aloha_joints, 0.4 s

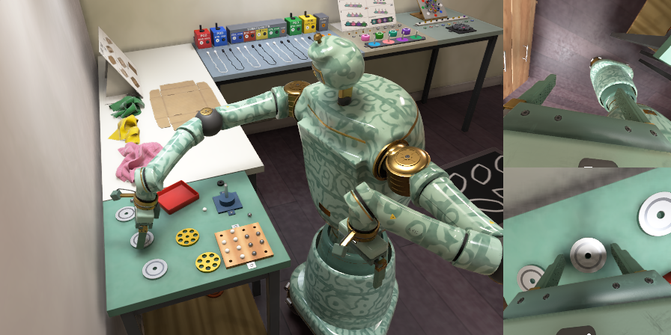R joints 100 17 -96 52 101 -83 77, 728 -185 29, 30 -8 -95, -26 -97 0, 85. L joints 87 84 -58 144 151 -128 107, 313 320 136, -9 0 -100, 0 -100 0, 110. Torso joints 212. Base. Camera 843 780 924, -38 -71 -59, -87 50 -4
[1.516, 1.474, -1.015, 2.510, 2.641, -2.238, 1.863, 1.00, 1.751, 0.300, -1.682, 0.901, 1.766, -1.456, 1.342, 0.77, 0.212, 0.000, 0.000, 0.000]

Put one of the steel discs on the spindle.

[1.516, 1.474, -1.015, 2.510, 2.641, -2.238, 1.864, 1.00, 1.730, 0.297, -1.684, 0.896, 1.744, -1.432, 1.340, 0.77, 0.212, 0.000, 0.000, 0.000]
